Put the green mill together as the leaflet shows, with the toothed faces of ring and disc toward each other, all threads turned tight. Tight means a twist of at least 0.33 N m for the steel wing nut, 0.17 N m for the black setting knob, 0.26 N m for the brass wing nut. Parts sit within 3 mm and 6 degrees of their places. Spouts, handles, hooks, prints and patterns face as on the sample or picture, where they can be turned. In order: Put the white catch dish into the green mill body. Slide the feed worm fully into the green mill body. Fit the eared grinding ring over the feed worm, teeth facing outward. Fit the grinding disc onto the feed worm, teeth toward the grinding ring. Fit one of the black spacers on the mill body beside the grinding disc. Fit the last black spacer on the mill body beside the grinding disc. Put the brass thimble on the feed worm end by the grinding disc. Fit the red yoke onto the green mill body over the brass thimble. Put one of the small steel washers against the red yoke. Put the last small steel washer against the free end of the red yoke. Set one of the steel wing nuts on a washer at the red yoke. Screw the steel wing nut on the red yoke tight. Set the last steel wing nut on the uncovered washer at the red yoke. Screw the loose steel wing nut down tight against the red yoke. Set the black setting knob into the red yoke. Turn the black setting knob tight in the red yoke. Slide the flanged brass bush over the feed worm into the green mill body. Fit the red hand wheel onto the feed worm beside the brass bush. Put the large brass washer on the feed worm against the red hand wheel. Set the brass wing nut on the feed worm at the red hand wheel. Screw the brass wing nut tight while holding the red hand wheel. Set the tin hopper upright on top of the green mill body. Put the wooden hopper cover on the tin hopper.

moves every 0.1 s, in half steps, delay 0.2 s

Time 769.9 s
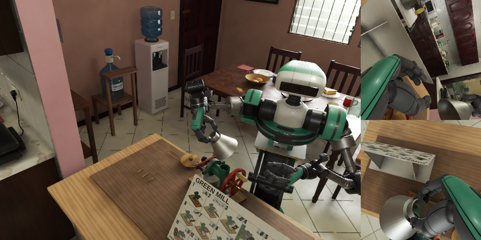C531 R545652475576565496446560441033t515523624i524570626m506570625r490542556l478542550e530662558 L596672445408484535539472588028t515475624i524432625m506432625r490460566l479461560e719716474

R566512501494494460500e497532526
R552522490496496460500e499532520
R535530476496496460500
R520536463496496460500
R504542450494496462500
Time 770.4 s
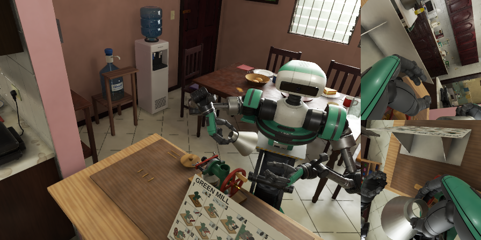C531 R563655476593536498471572437033t514523624i524570626m506570625r489543556l478542550e529670564 L596672445408484535539472588028t515475624i524432625m506432625r490460566l479461560e719716474

R493544442494496464500
R492538450497498472500
R494528462497498480500
R497512482
R500504496500500496500
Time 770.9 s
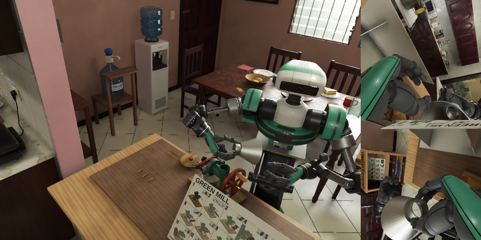C531 R563665463600506501496575433033t514523624i524570626m506571625r489543556l478542550e531678557 L596673445408484535539472588028t515475624i524432625m506432625r490460566l479461560e719716474

R500498502
hold
L500500502500498500500
L492504508500496504500
L483508517500492508500
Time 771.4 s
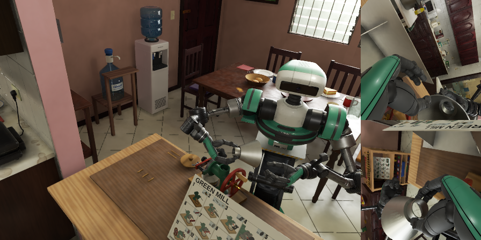C531 R563665462600504501498575433033t514523624i524570626m506571625r489543556l478542550e532679557 L596673445408484535539472588028t515475624i524432625m506432625r490460566l479461560e719716474

L467508528500490508500
L457504530500490508500
R500498500500500498500 L459500524500492506500
L469498515
L484496509
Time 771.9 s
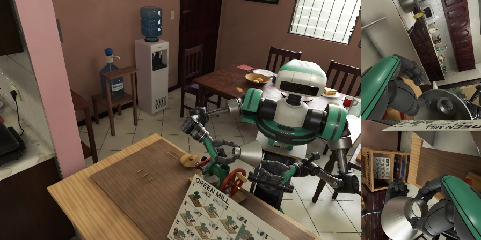C531 R563665462600504501498575433033t514523624i524570626m506571625r489543556l478542550e532679556 L588674450407478528533474591028t515475624i524432625m506432625r490460566l479461560e708726482

L496498502
hold
Rt504530490
Lt500498500i500502500m500502500
Lt500496500i500504500m500504500
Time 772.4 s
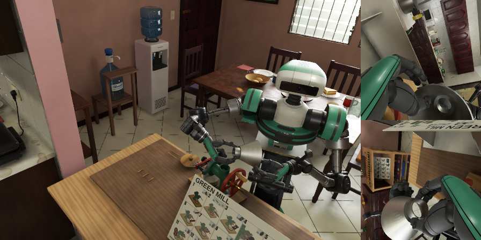C531 R563665462600504501498575433033t514523624i524570626m506571625r489543556l478542550e532679556 L586674451407478528533474591026t515474624i524433625m506433625r490460566l479461560e705726483

Li500504500m500504500
Lt500496500i500504500m500505500
Lt500497500i500504500m500504500
Lt500497500i500504500m500505500
Lt500497500i500505500m500505500
Lt500497500i500505500m500505500
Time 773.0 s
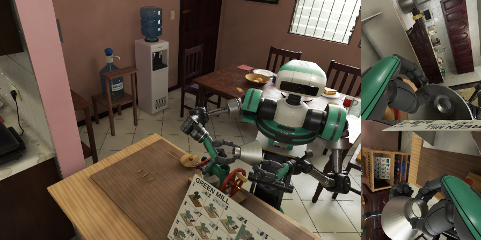C531 R563665462600504501498575433033t514523624i524570626m506570625r489543556l478542550e532679556 L586674451407478528533474591015t515469624i524438625m506439625r490460566l479461560e705726483

Lt500497500i500505500m500505500
Lt500497500i500505500m500505500
Lt500497500i500505500m500505500
Lt500496500i500505500m500504500
hold
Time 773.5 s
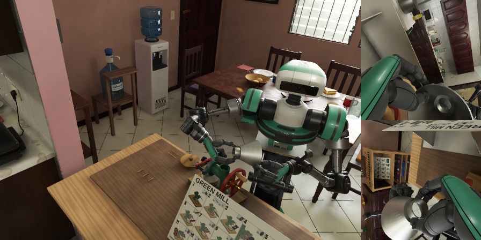C531 R563665462600504501498575433033t514523624i524570626m506570625r489543556l478542550e532679556 L586674451407478528533474591003t515464624i524446626m506447625r490460566l479461560e705726483

Lt499500500m500501500
Lt501491497i498505498m500505497r500500499l500499499
Lt502480492i497510495m499510494r500500497l501500497
Lt503473488i496513494m499513493l501500497
Lm499512493r500500497l501500497
Lm500512493r500500497l501500497
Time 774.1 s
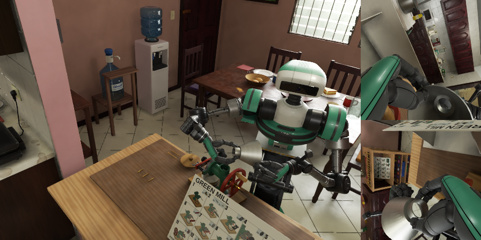C531 R563665462600504501498575433033t514523624i524570626m506570625r489543556l478542550e532679556 L586674451407478528533474591000t515462624i523449625m506449625r490460564l479461558e705726483

Li498513494
Lr499500497l500500498
Rt503523493i498487496m500489496
Rt501508499i499496499m500496499 Lr500500497l500500498
Rt500499500i500501500m500501500
